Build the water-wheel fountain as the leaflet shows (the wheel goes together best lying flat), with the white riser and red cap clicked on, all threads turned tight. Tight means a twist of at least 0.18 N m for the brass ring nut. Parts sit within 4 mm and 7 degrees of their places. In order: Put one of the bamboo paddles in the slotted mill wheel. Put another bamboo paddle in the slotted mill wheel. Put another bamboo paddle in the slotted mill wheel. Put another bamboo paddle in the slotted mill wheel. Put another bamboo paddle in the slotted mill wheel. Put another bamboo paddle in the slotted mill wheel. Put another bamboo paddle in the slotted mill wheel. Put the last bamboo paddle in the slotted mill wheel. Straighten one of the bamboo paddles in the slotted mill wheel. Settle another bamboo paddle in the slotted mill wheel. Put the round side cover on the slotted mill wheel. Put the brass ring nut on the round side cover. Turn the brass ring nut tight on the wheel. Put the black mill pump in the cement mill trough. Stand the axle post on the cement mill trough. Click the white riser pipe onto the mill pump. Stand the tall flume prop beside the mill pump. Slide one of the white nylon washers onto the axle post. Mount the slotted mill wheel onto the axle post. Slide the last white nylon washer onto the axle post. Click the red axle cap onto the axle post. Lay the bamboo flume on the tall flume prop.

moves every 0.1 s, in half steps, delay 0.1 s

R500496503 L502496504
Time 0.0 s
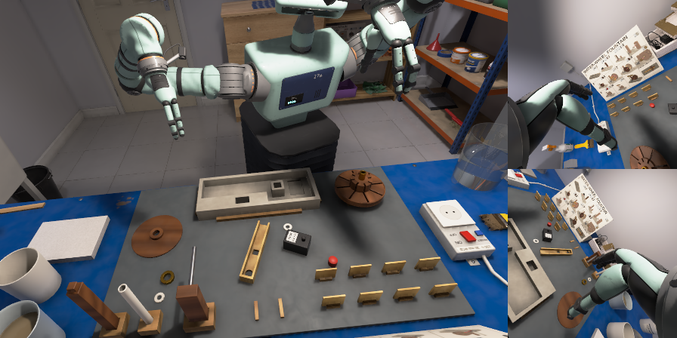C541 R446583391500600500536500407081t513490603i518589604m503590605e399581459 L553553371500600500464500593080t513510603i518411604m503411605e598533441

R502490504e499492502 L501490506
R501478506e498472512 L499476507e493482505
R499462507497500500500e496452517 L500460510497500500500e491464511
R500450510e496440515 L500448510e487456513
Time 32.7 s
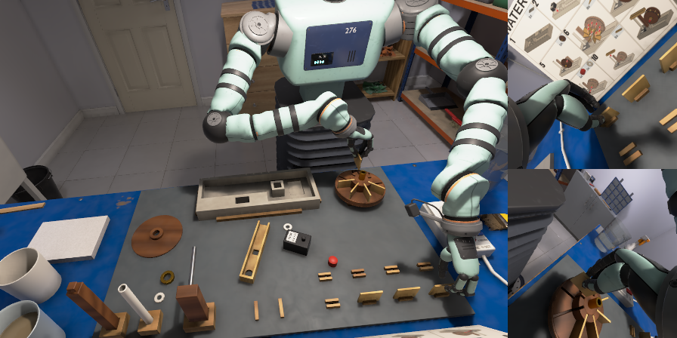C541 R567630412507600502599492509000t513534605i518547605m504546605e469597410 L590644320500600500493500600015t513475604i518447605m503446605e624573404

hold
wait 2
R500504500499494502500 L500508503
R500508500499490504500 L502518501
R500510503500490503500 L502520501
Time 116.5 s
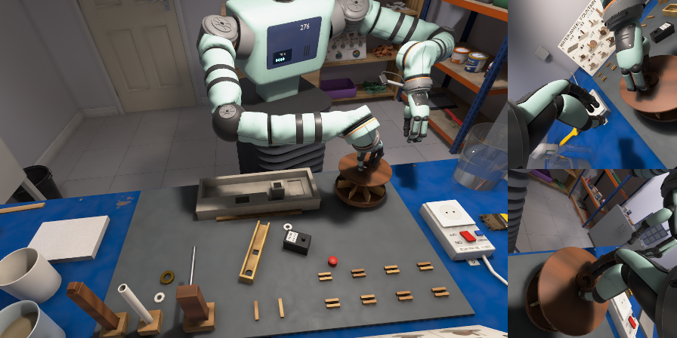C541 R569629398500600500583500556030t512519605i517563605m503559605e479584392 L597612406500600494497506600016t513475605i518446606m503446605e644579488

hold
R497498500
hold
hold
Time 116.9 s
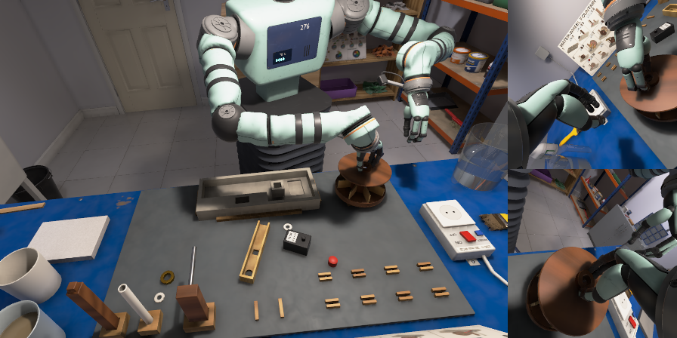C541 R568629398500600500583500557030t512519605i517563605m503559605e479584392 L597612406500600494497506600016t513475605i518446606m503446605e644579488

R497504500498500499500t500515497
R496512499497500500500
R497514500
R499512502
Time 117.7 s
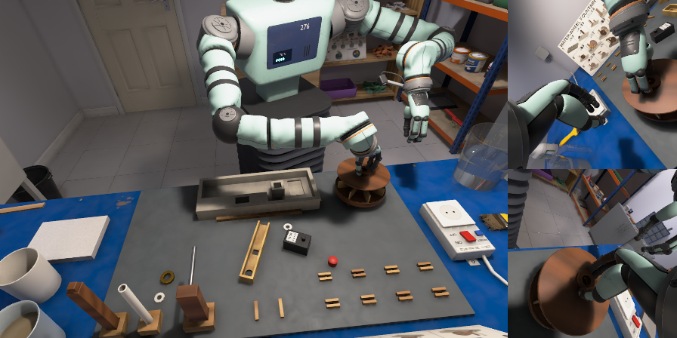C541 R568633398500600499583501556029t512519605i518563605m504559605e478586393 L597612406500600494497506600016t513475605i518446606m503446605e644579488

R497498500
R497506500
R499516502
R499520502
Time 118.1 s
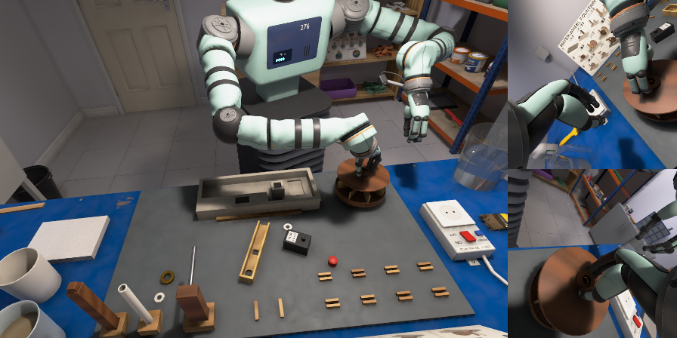C541 R568635397500600499582501557029t512519605i517562605m504559605e479587393 L597612406500600494497506600016t513475605i518446606m503446605e644579488

R497518500
R496510502
R497502503
hold
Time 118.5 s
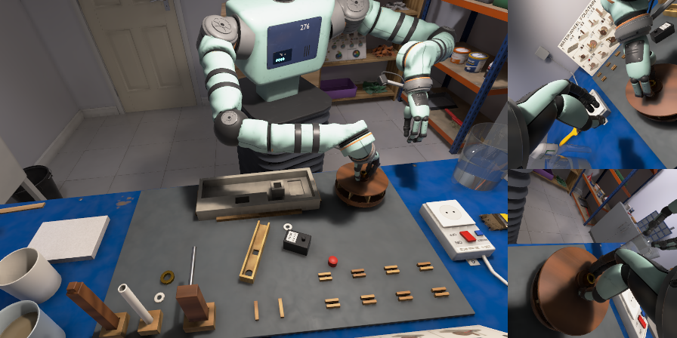C541 R568638397500600499582501557029t512519605i517562605m504559605e479589394 L597612406500600494497506600016t513475605i518446606m503446605e644579488

hold
Rt501515496i500494499m500492497
R499496502t500505499i500498500m500497499
R499494502t500499500i500501500m500501500
R497490500t500499500i500501500m500501500
R497478500t500499500i500502500m500502500
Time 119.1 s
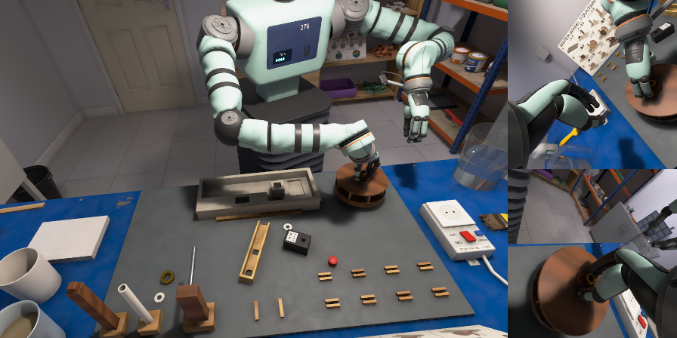C541 R568638398500600499582501557031t512518605i517563605m503560605e479589394 L597612406500600494497506600016t513475605i518446606m503446605e644579488

R499466502t500498500i500502500m500502500
R499460502t500493500i500506500m500506500
R499462502t500491500i500508500m500509500
R499476502i500506500
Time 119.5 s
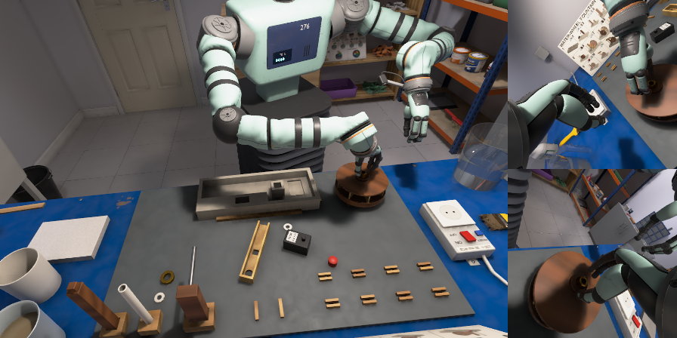C541 R568632397500600499583501556037t512515605i517567605m503563605e478586393 L597612406500600494497506600016t513475605i518446606m503446605e644579488

Ri500501500
hold
hold
R481494495500504500500t500502500i500497500m500498500 L512492507
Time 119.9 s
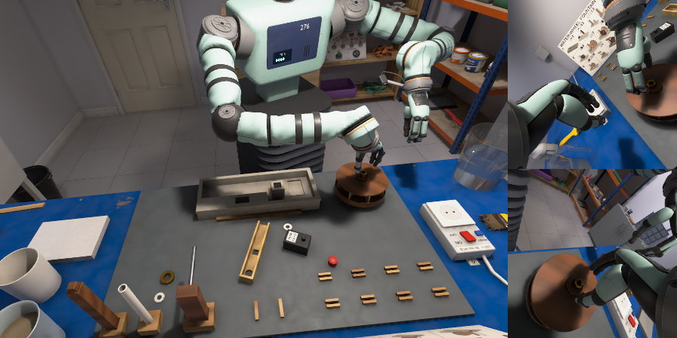C541 R568630397500600499583501556050t512508605i517571605m503570605e479585392 L597612406500600494497506600016t513475605i518446606m503446605e644579488

R460488485498508499500t501505500i500496501 L529486516
R433480471498516499500t500502500i500498500 L550480528
R409474459500522500500t500506500i500496500m500498500 L564476532
R393472453502526501500t500499500i501501500m500499500 L555478527
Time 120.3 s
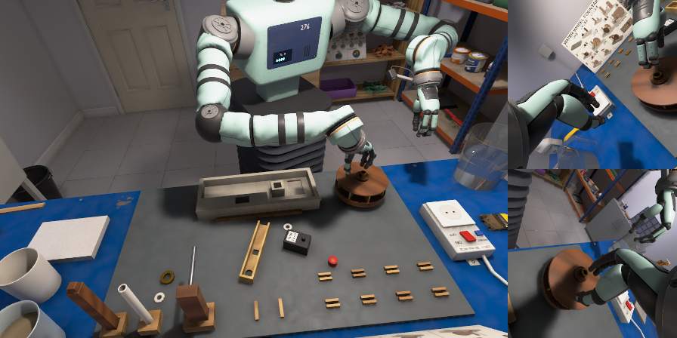C541 R558627392500600498587501549044t513511605i517568605m503569605e469583391 L605609410500600494497506600016t513475605i518446606m503446605e647575495

R387470448503528500500m500501500 L536484519
R386472447503528500500i500502500m500501500 L518492510500502500500
R386476447502528501500
R384484446502528501500
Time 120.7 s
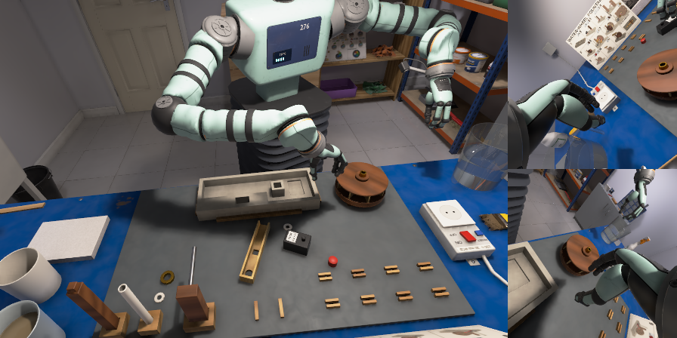C541 R533621381501600499596500529045t513511605i518569605m503569605e445578393 L612607413499600494498506600016t513475605i518446606m503446605e649570504

R383490447502528501500 L499498502500498500500
R383494447499528502500
R384496449499528502500 L499496502500500500500
R386496447502528501500e443464538
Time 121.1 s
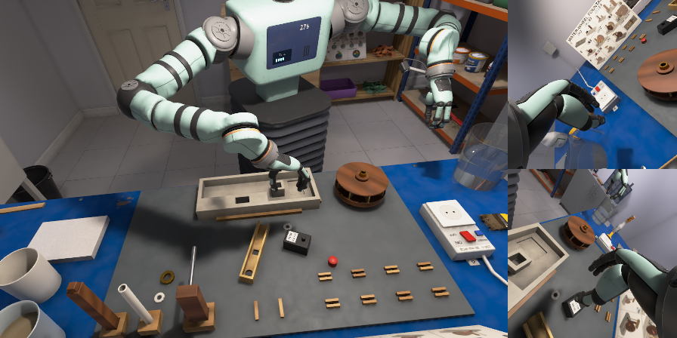C541 R508619369500600499600500508046t513510605i517569605m503569605e424571401 L612607413499600494498506600016t513475605i518446606m503446605e649570504

R386498447502528501500e452464536
R386498447500528500500e457466537 L500498503
R386498447500528500500e466472532
R386496447499528502500e474480528
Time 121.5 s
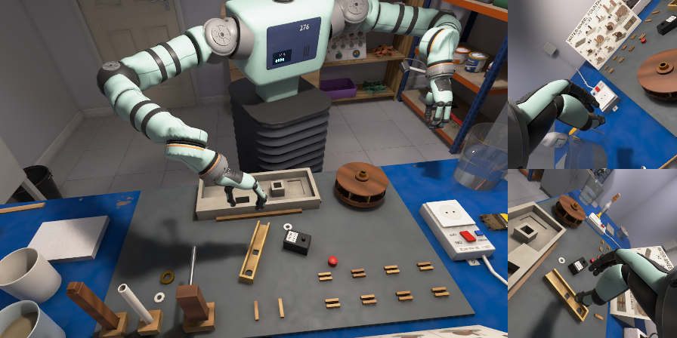C541 R482620357501600500599499486046t513510605i517569605m503569605e412562410 L612607413499600494498506600016t513475605i518446606m503446605e649570504

R386496450499528502500
R386498450502528501500
R386502450502528501500
R390512448499530502500
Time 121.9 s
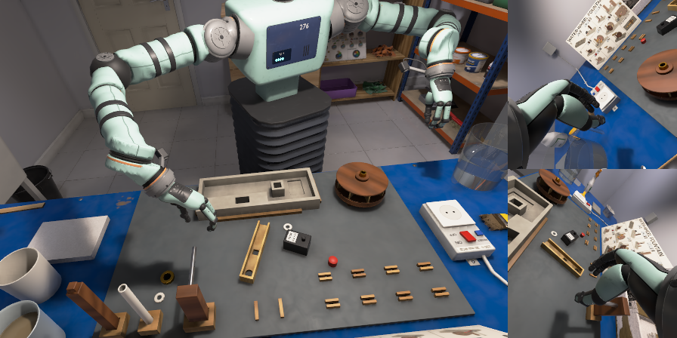C541 R457619345501600500594500465046t513510605i517569605m503569605e407559416 L612607413499600494498506600016t513475605i518446606m503446605e649570504

R397528452499532502500
R423564465499532502500
R450596479499530502500
R472604490499526502500e516556490
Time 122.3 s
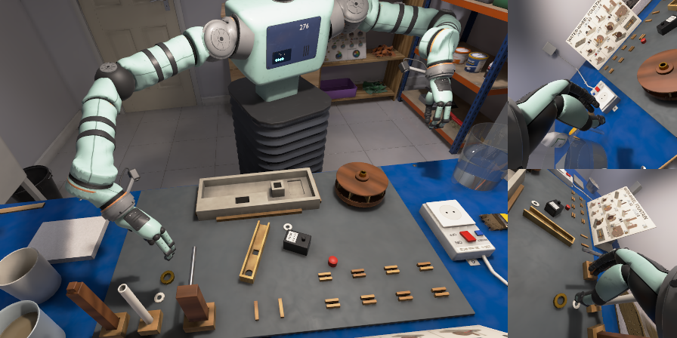C541 R438627336501600500585499447046t513510605i517569605m503569605e407565416 L612607413499600494498506600016t513475605i518446606m503446605e649570504

R487596494500520503500
R497570497
R503544503499504502500
R505522504
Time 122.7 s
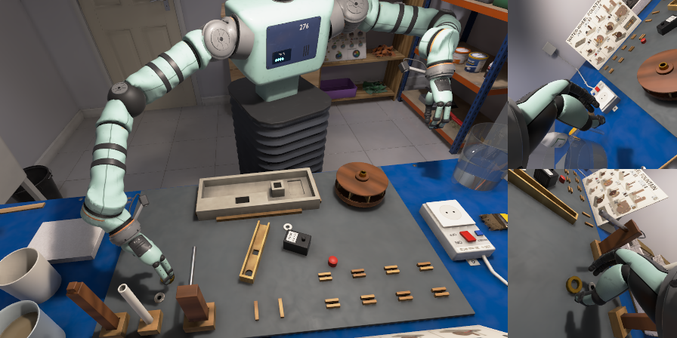C541 R433649334500600501576500435046t513510605i517569605m503569605e411576414 L612607413499600494498506600016t513475605i518446606m503446605e649570504

R505506504
hold
hold
hold
hold
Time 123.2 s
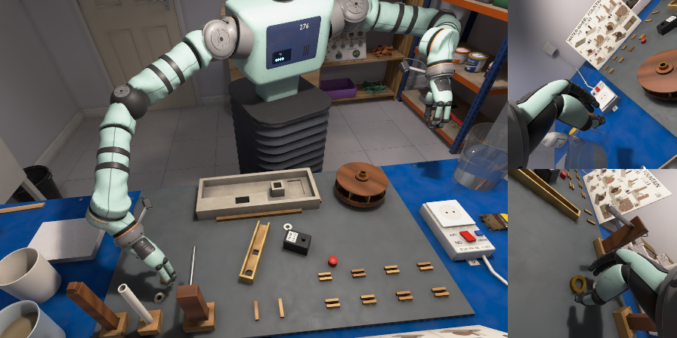C541 R434651334500600500576500435046t513510605i517569605m503569605e412578414 L612607413499600494498506600016t513475605i518446606m503446605e649570504

hold
R503496503
hold
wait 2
R502508504
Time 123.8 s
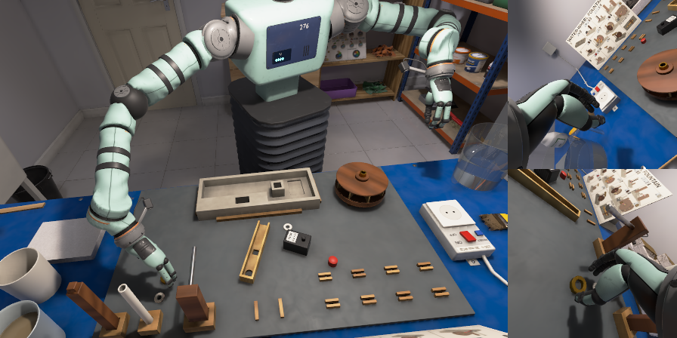C541 R434651334500600500576500435046t513510605i517569605m503569605e412578414 L612607413499600494498506600016t513475605i518446606m503446605e649570504

R503520505500498500500
R502522504
R502518504
R500508503
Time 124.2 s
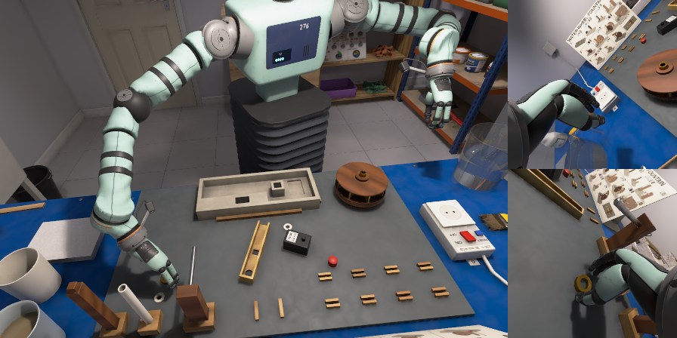C541 R435655334500600500576500435046t513510605i517569605m503569605e413581414 L612607413499600494498506600016t513475605i518446606m503446605e649570504

hold
hold
Rt500503500i500497500m500497500
Rt500508500i500492500m500492500
Rt500512500i500488500m500488500
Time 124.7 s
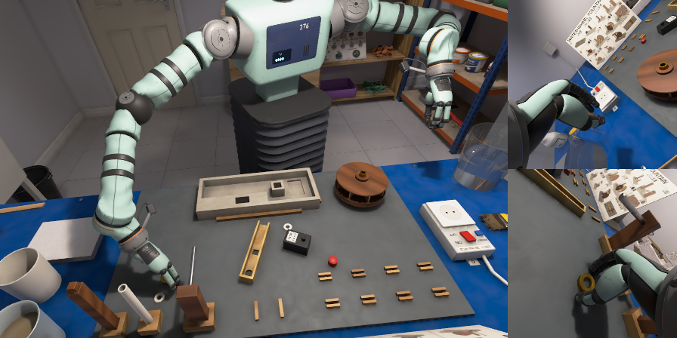C541 R435656334500600500576500435043t513512605i517567605m503567605e414582414 L612607413499600494498506600016t513475605i518446606m503446605e649570504

Rt500502500i500499500m500499500
Rt501508498i500496499m500499499
Rt501515496i500491498m500497499
Rt502519494i500488497m500494498
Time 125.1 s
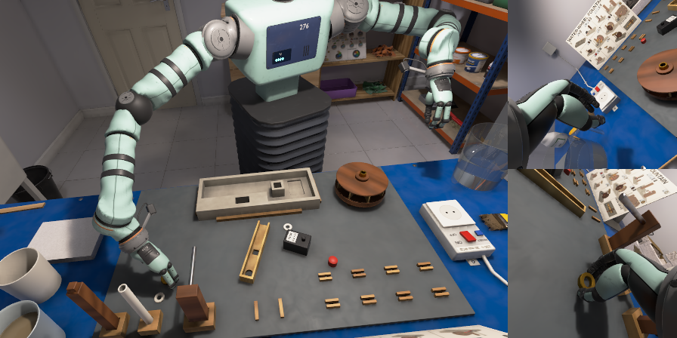C541 R435656334500600500576500435029t513519604i518561605m503561605e414582414 L612607413499600494498506600016t513475605i518446606m503446605e649570504

R500496503500502500500i500487497
Rt501518495i499485496m500493498
hold
hold
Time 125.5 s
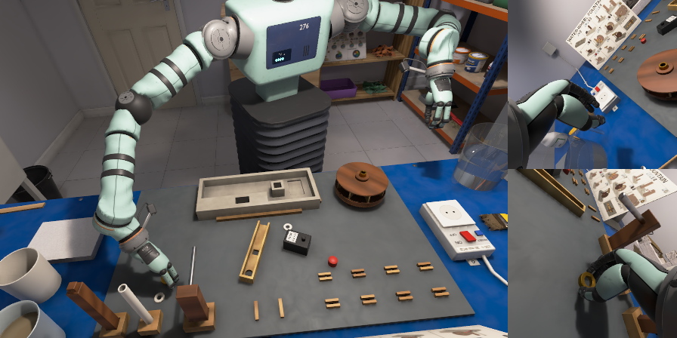C541 R435656334500600500576500435027t513521604i518560605m503560605e414582414 L612607413499600494498506600016t513475605i518446606m503446605e649570504

Rt502518495
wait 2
R500494503
R500480503498498499500
R501466511498494499500
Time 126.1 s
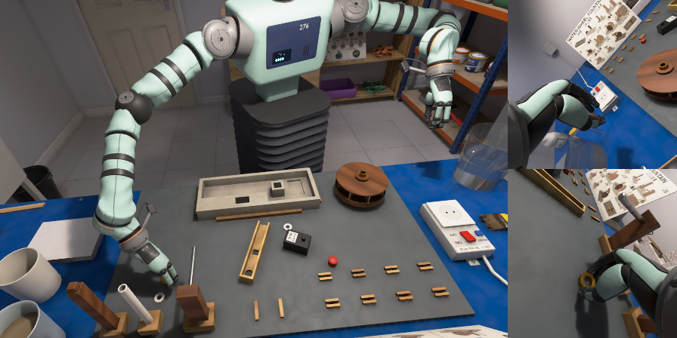C541 R435656334500600500576500435027t513520604i517560605m503559605e414582414 L612607413499600494498506600016t513475605i518446606m503446605e649570504

R500456544500478500500
R506454575500460500500
R538460583500446500500e468458526
R575468575500440500500
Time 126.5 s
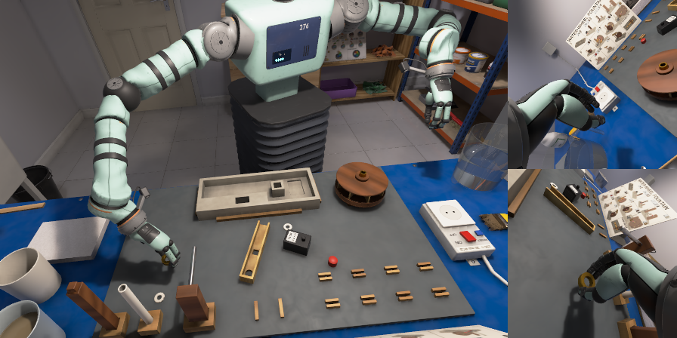C541 R436647345500600499588500452027t513520604i517560605m503559605e407575419 L612607413499600494498506600016t513475605i518446606m503446605e649570504

R599476566503440500500
R609480559503440500500
R613482554501440498500
R612480556501440498500
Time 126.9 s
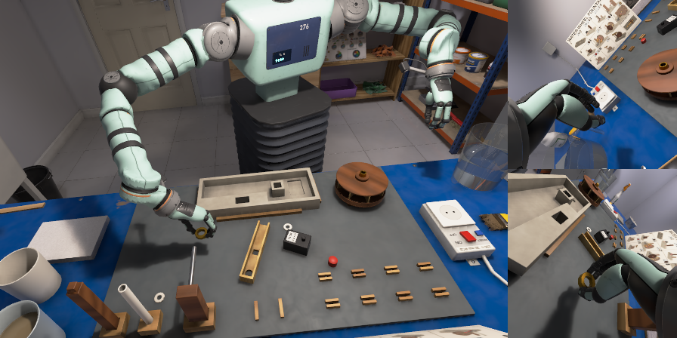C541 R455643357499600499600501490027t513520604i517560605m503559605e406571419 L612607413499600494498506600016t513475605i518446606m503446605e649570504

R610480555501442498500e537518461
R612480556501440498500
R613480554503440500500
R613480554502442501500
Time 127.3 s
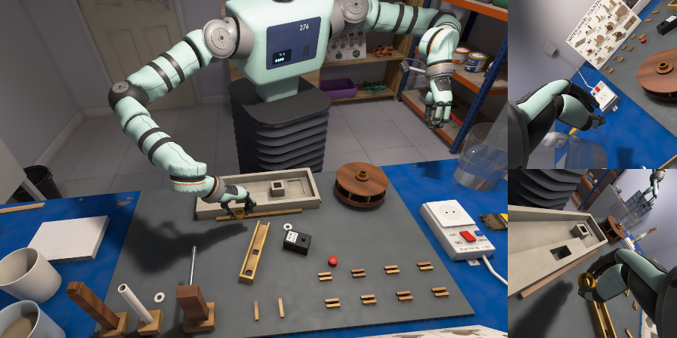C541 R482639371500600500592500540027t513520604i517560605m503559605e413575412 L612607413499600494498506600016t513475605i518446606m503446605e649570504

R612480553500442500500
R610480555501442498500
R612480553501442498500
R611478550500442500500
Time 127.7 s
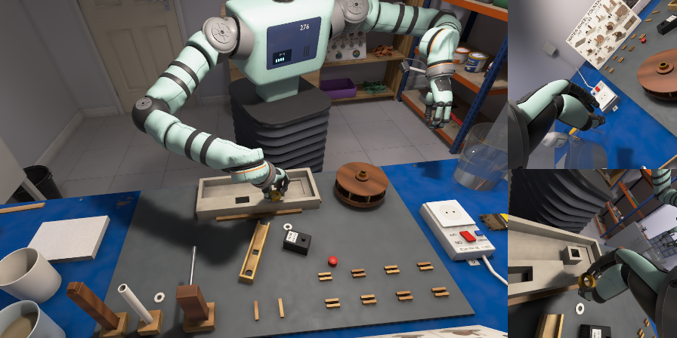C541 R507636382500600500565500576027t513520604i517560605m503559605e429581401 L612607413499600494498506600016t513475605i518446606m503446605e649570504

R612478546498442499500
R615478540500442500500
R615478533500444500500
R616476529498444499500
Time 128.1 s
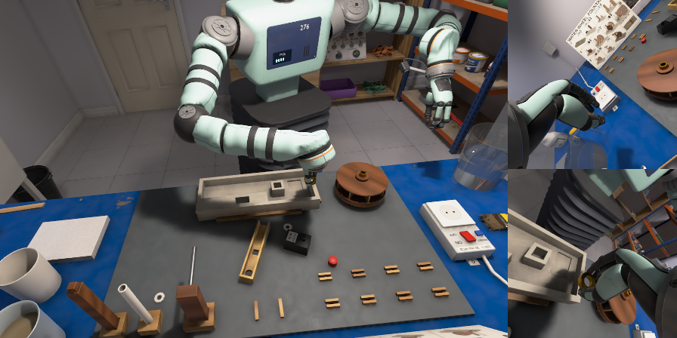C541 R532632391499600500526500597027t513520604i517560605m503559605e457583392 L612607413499600494498506600016t513475605i518446606m503446605e649570504

R618476527498444499500
R617476524498444499500
R612480522498446499500
R596486519498452499500
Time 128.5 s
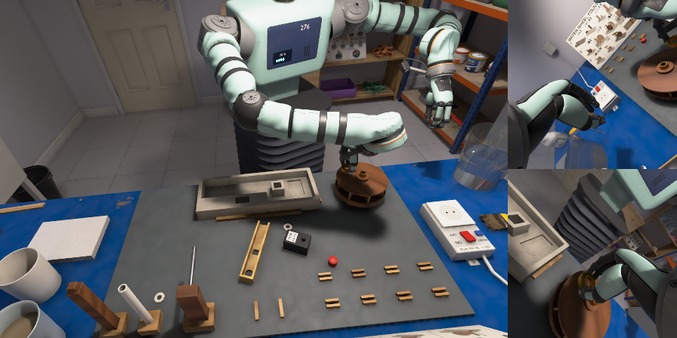C541 R558628396499600501483499598027t513520604i517560605m503559605e492578393 L613607413499600494498506600016t513475605i518446606m503446605e649570504

R554500513498472499500
R515512507
R497514500
R494508498498500499500
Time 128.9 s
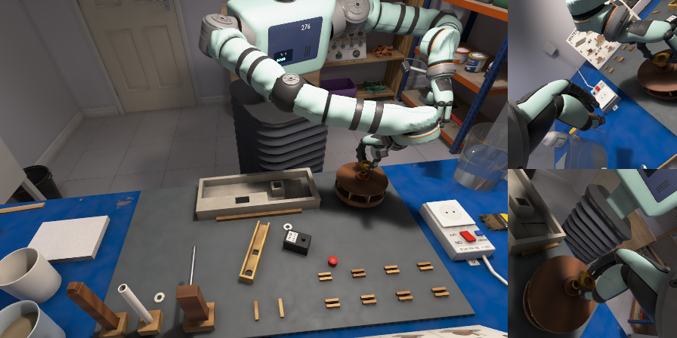C541 R569629399499600500465499594027t513520604i517560605m503559605e514574404 L613607413499600494498506600016t513475605i518446606m503446605e649570504

R497502500t501518495
R499498502498500499500
hold
R496498502
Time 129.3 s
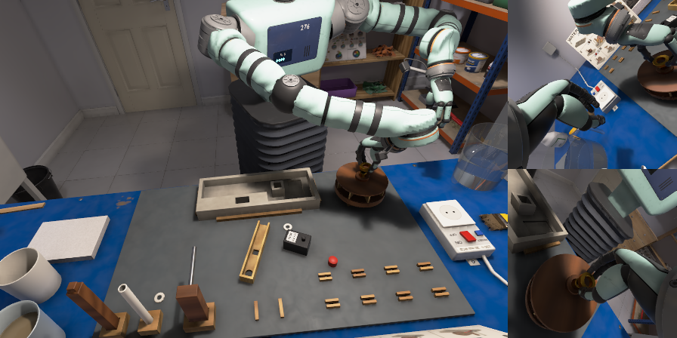C541 R569630398500600500465500594027t513520604i517560605m503559605e514575405 L613607413499600494498506600016t513475605i518446606m503446605e649570504

hold
hold
hold
hold
R495496503
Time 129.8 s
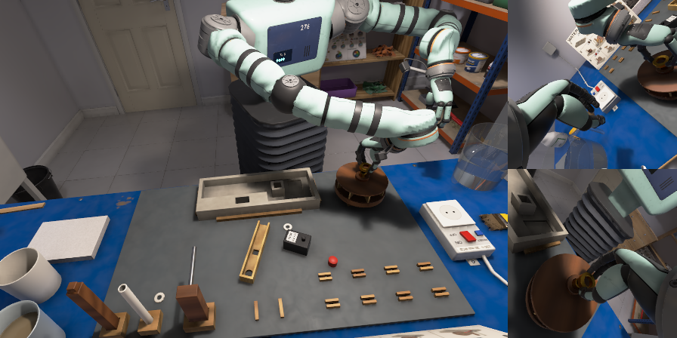C541 R569630398500600500465500594027t512520604i517560605m503559605e514575405 L613607413499600494498506600016t513475605i518446606m503446605e649570504

R492496504
R492496501
hold
hold
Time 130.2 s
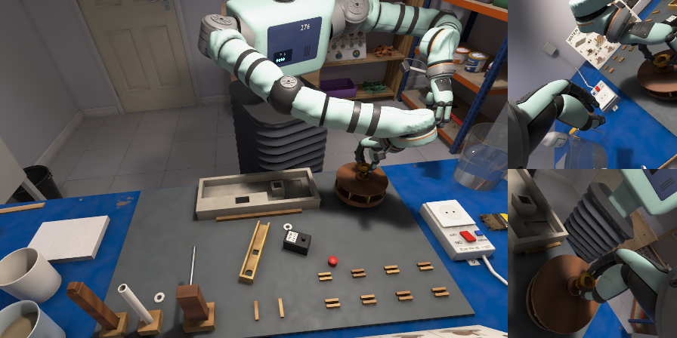C541 R568630398500600499465500594027t512520604i517560605m503559605e513575404 L613607413499600494498506600016t513475605i518446606m503446605e649570504

hold
R494502501503500500500
R491510498506500499500
R491512498506500499500
R493510499
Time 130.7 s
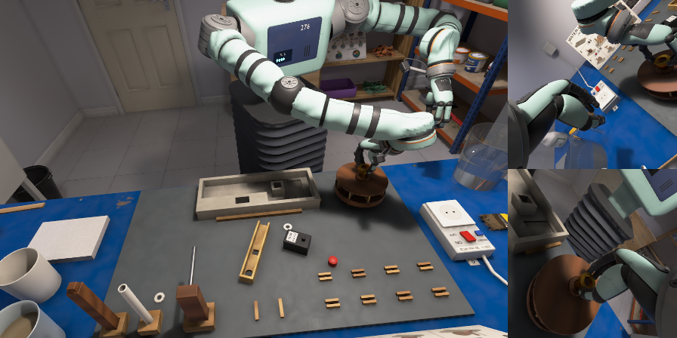C541 R568632398500600502465498594027t512520604i517560605m503559605e514576405 L613607413499600494498506600016t513475605i518446606m503446605e649570504

R496508502501500498500
R496508502
hold
hold
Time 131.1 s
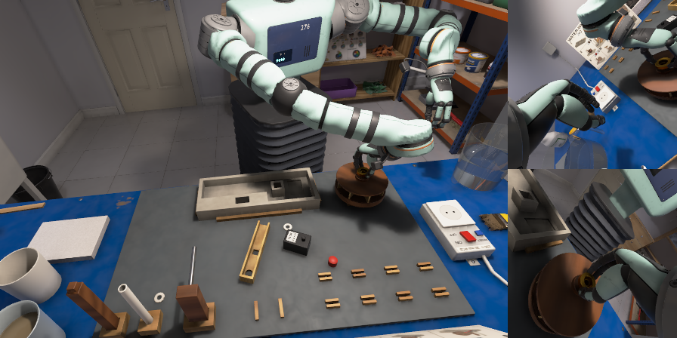C541 R568634398500600504465497594027t512520604i517560605m503559605e515577406 L613607413499600494498506600016t513475605i518446606m503446605e649570504

hold
hold
L488506495501500506500
L478516489500502516500
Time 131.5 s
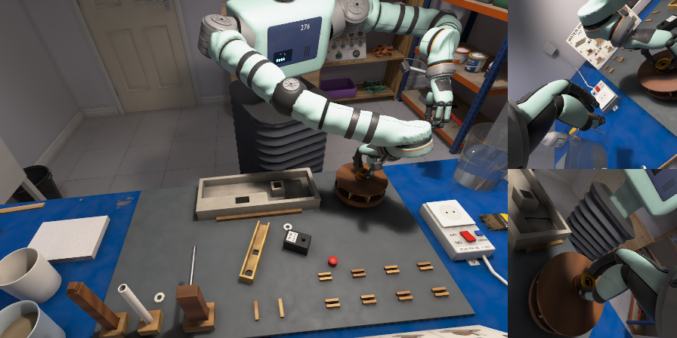C541 R567635398500600503465497594027t512520604i517560605m503559605e514578406 L613607413499600494498506600016t513475605i518446606m503446605e649570504

L463534479500506528500
L447550470501508543500
L438560462499508551500
L432568460500508554500
